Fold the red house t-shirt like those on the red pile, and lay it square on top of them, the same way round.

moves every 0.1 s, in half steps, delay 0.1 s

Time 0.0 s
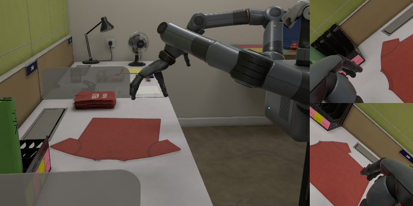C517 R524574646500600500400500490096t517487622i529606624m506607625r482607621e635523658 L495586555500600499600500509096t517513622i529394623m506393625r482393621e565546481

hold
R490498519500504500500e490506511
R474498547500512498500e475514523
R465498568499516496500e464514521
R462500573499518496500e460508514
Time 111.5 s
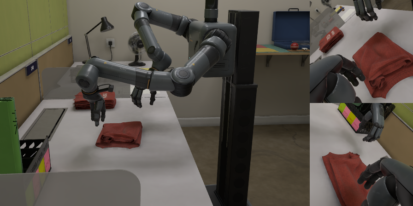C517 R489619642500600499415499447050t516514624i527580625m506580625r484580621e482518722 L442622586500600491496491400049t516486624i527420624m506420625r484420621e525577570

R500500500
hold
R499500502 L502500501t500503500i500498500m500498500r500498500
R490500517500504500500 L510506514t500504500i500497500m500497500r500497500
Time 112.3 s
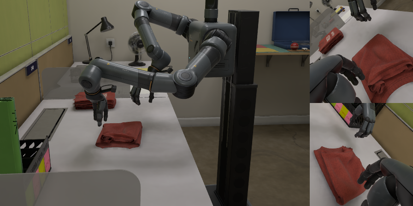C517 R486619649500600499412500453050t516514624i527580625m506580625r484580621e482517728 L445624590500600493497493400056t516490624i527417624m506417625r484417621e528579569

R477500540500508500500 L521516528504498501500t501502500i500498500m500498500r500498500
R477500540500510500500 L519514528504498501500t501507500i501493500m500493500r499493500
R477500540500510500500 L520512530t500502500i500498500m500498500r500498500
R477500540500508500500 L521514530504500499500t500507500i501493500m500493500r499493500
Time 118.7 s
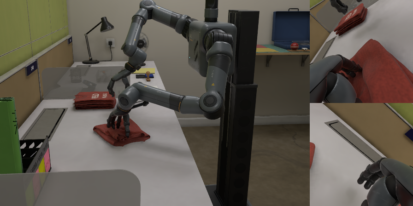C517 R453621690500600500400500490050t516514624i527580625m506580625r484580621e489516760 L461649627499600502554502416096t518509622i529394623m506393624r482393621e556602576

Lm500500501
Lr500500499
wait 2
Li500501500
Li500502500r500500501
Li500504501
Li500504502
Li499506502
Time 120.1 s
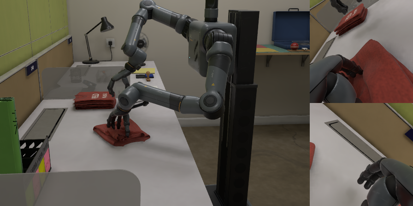C517 R453621690500600500400500490050t516514624i527580625m506580625r484580621e489516760 L461649627498600502554502416095t518509622i528401625m506393625r482393621e556602576

Li500502501
Li500503501
hold
Lm500500501r500501500
Lt501500501
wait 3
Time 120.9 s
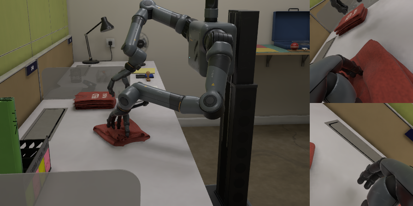C517 R453621690500600500400500490050t516514624i527580625m506580625r484580621e489516760 L461649627498600502555502416094t517509622i528403626m506393625r482394621e556602576

hold
hold
hold
Lr500499500
hold
hold
hold
hold
Lm500499499
Lr500501500
hold
Lm500499500
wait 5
Li500501500
Lm500500501r500499500
hold
hold
Li500502501
hold
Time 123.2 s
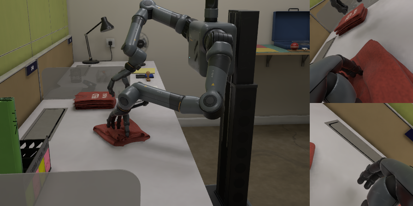C517 R453621690500600500400500490050t516514624i527580625m506580625r484580621e489516760 L461649627499600502555502416094t517508623i528403625m506393625r482392621e556602576

hold
L502504501500494498500r500501501
L501504506500484498500
L502504510500478500500i500501500r500501500
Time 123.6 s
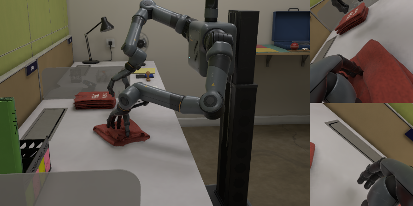C517 R453621690500600500400500490050t516514624i527580625m506580625r484580621e489516760 L461649627499600502557502418094t517508623i528404626m506393625r482393621e556603576

L503504512500478500500i500500499m500501499
L503506512500478498500i500499499
L503506512500478498500i500498499m500500499
L500504510500476500500i500498500
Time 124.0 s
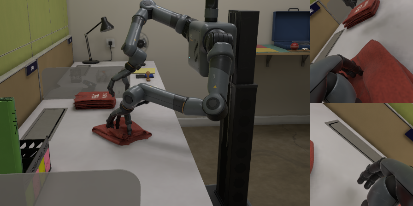C517 R453621690500600500400500490050t516514624i527580625m506580625r484580621e489516760 L461649629499600502570502429094t517509622i528404625m506394624r482393621e560605578

L500504510500476500500i500499500
L503504512500478498500t501499500i500501501
L503504512500478498500m500500501
L502504510500478500500
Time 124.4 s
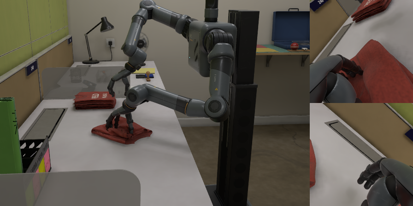C517 R453621690500600500400500490050t516514624i527580625m506580625r484580621e489516760 L461649631499600501581502441094t517508622i528403626m506393624r482393621e563608583

L502504510500478500500
L500506510500478500500t501500500
L501506512500476498500i500499499
L503504512500476498500i500498499
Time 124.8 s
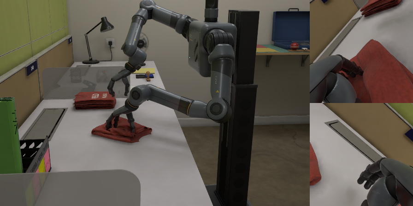C517 R453621690500600500400500490050t516514624i527580625m506580625r484580621e489516760 L461649633498600501589503455094t518508622i528403626m506393625r482393621e565612588

L502504510500478498500
L502506510500478498500r500499500
L503506512500478500500
L503504512500476500500
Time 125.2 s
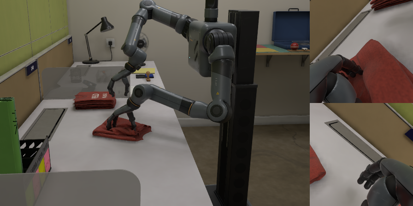C517 R453621690500600500400500490050t516514624i527580625m506580625r484580621e489516760 L462649635498600501596502471095t518509622i528402625m506392625r482392621e567615594

L500504510500476498500r500501500
L500506510500478498500i500501500
L502506510500478498500
L502506510500478498500m500501500
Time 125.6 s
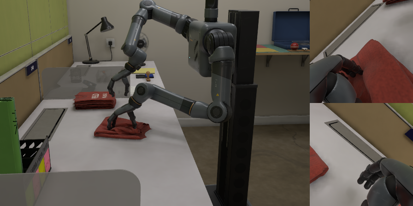C517 R453621690500600500400500490050t516514624i527580625m506580625r484580621e489516760 L462649638498600500599502487095t518509622i528402625m506392625r482393621e569617601

L502506510500478498500i500502501r500501501
L503506512500476500500i500503501
L503504512500476500500
L502494508501484498500t500499500
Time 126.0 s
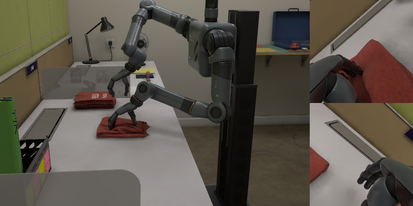C517 R453621690500600500400500490050t516514624i527580625m506580625r484580621e489516760 L462649640497600500600503504095t518509622i528403626m506393624r482393621e569619607

L501480504i500501500m500501500
L500468500
L500464500t499503500i501493499r500500499
L500462500t499504500i501490498
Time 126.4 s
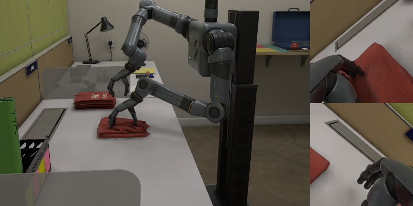C517 R453621690500600500400500490050t516514624i527580625m506580625r484580621e489516760 L463644640498600500600502509093t518508622i528404626m506393624r482394622e569620610

L500462500t499499502i501494499m500506500r500505500
R495502487 L492470492500504498500t500499501m500503500r500502500
R486504468501500498500 L481480482501508496500t500496501m500501500
R482506457501500496500 L474484475503512495500t500497501m500500501r500503500
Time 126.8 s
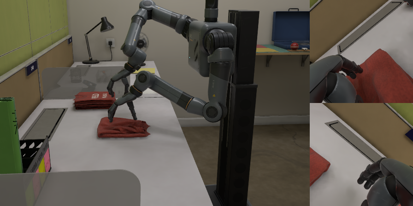C517 R452621688500600500400500490050t516514624i527580625m506580625r484580621e488516759 L461637639499600500600501507096t517510623i529397624m506397624r482397621e565619610

R482508457501500496500 L473486472505514495500t500491502i500504501m500503500r501506500
R484506457501500496500 L473484473505512497500t500496500i500503500r500503500
R484506459499500496500 L476484475503512497500t500497500i500505500m500504500r500504500
R484506459499500496500 L476484475503512495500t500499499i500503499m500505500r500505500
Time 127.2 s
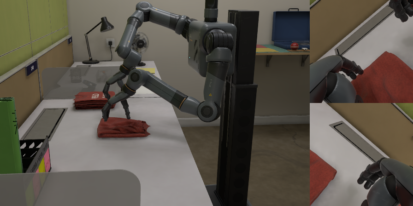C517 R448623678504600501401504490050t516514624i527580625m506580625r484580621e484519751 L456634634503600504600497497086t517503624i528401625m506399625r483401621e559618607

R484506459 L475484473503512495500t500497500i500504500m500505500
R482506457500500498500 L473486473503512495500i500505500m500505500r500505500
R482506457501500496500 L473486473503512495500t500496500i499506500m500505500r500505500
R484506459 L476484475503514495500m500505500r500505500
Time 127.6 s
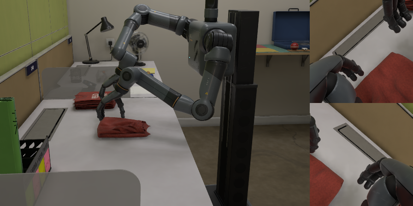C517 R444624669507600501401507490050t516514624i527580625m506580625r484580621e481522743 L450631628507600505599493488079t517500624i528406625m506405625r483406621e551616603

R484506459499500496500 L476484475503514495500t500496500i500505500m500505500r500505500
R482506457499500496500 L475484473503512497500t499497500i499505500m500505500r500505500
R482506459499500496500 L473484473503512497500t499496500i499505500m500505500r500504500
R489504472 L481490482503508497500m500505500r500503500
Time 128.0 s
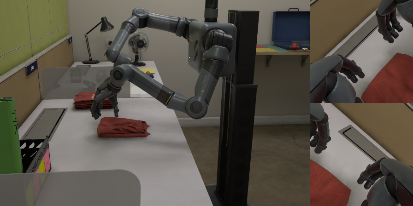C517 R440626660510599501401510491050t516514624i527580625m506580625r484580621e479526735 L445627622511599507597490478068t517496624i527412625m506411625r484413621e544612599

R495502489 Lt500497500i500502500m500503500
Lt500497500
R500498502 Lt501493500i500505500m500502500
Lt500501500i500501500m500501500
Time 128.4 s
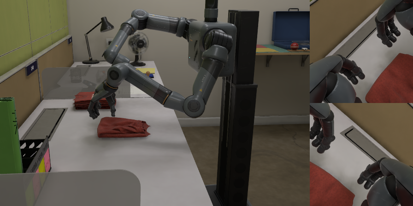C517 R439626657511599501401511491050t516514624i527580625m506580625r484580621e478528733 L443626621513599508596490475062t517493624i527415625m506415625r484415621e541611598

Lt500500499i500499500m500499500
R498504499t500499500 L498504500t500501500i500499500m500501500r500501500
R493512497 L493514506t500499500m500501500
R489522496 L488522511m500501500r500502500
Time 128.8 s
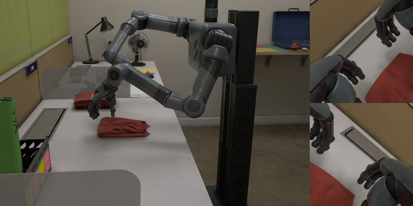C517 R439627657511599501401511491050t516514624i527580625m506580625r484580621e478529732 L443627621512599508596490475060t517492624i527416625m506415625r484415621e541611598

R486526495 L484526512t500494500i500503500m500501500
R486526493i500501500r500501500 L484528512t500497500i500502500m500502500r500502500
R488526495 L486526511t500495500i500504500
R488526495m500501500 L486526511t500501500i500501500m500501500
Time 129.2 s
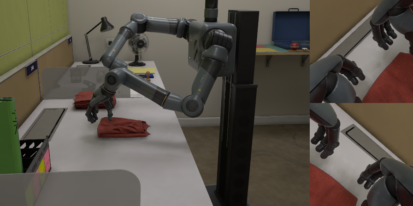C517 R436632656511599501401511491051t516513624i527580625m506580625r484580621e478533730 L439633624513599508596489475054t517488624i527418625m506417625r484417621e540611600

R486524495 L486526511t500498500i500502500m500501500r500502500
R488526495 L488524509t500501500i500499500m500501500
R493522497 L493522506
R500518500 L499520502
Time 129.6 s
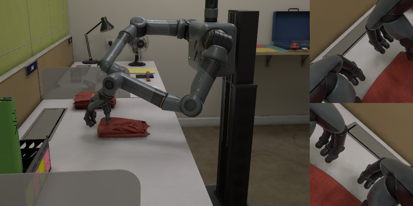C517 R433638654511599501401511491051t516513624i527581625m506581625r484581621e477538727 L437639626513599508596490475052t517487624i527419625m506418625r484419621e539611601

R500516500 L502518500
R500516500 L502516500
R500518500 L500516500
R500518500 L500518500
